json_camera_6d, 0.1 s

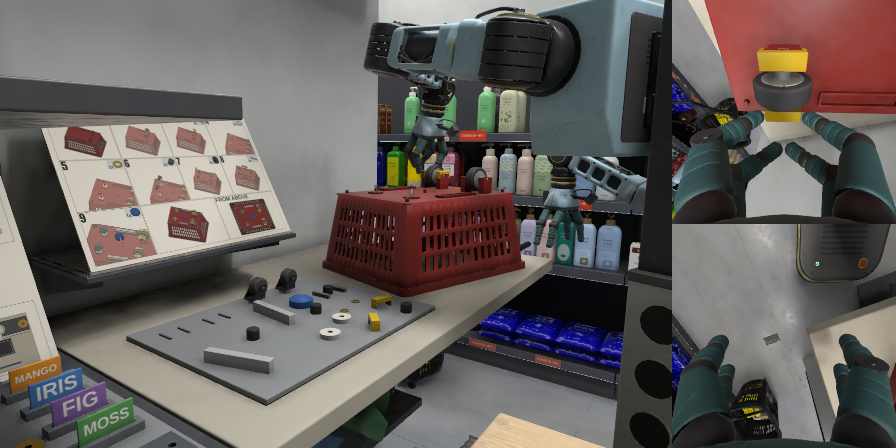R 584 39 1295, 0 99 17, -85 9 -52, 112, tips 19 -66 131, 19 66 131, -19 66 131, -19 -66 131. L 226 -152 1298, -12 92 38, -82 13 -55, 39, tips 18 26 130, 19 -28 131, -19 -9 126, -19 9 126. Base. Camera 303, 0 -99 -17
{"right": {"position": [0.584, 0.039, 1.295], "rotation": [0.523, 0.139, -0.841, -0.852, 0.089, -0.515], "gripper": 0.112, "thumb": [0.019, -0.066, 0.131], "index": [0.019, 0.066, 0.131], "middle": [-0.019, 0.066, 0.131], "ring": [-0.019, -0.066, 0.131]}, "left": {"position": [0.226, -0.152, 1.298], "rotation": [0.556, 0.378, -0.740, -0.823, 0.127, -0.554], "gripper": 0.039, "thumb": [0.018, 0.026, 0.130], "index": [0.019, -0.028, 0.131], "middle": [-0.019, -0.009, 0.126], "ring": [-0.019, 0.009, 0.126]}, "base": [0.000, 0.000, 0.000]}

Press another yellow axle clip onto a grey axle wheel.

{"right": {"position": [0.584, 0.039, 1.296], "rotation": [0.523, 0.140, -0.841, -0.852, 0.090, -0.515], "gripper": 0.112, "thumb": [0.019, -0.066, 0.131], "index": [0.019, 0.066, 0.131], "middle": [-0.019, 0.066, 0.131], "ring": [-0.019, -0.066, 0.131]}, "left": {"position": [0.226, -0.151, 1.298], "rotation": [0.556, 0.376, -0.741, -0.823, 0.127, -0.554], "gripper": 0.052, "thumb": [0.018, 0.032, 0.131], "index": [0.019, -0.034, 0.131], "middle": [-0.019, -0.028, 0.131], "ring": [-0.019, 0.028, 0.130]}, "base": [0.000, 0.000, -0.001]}
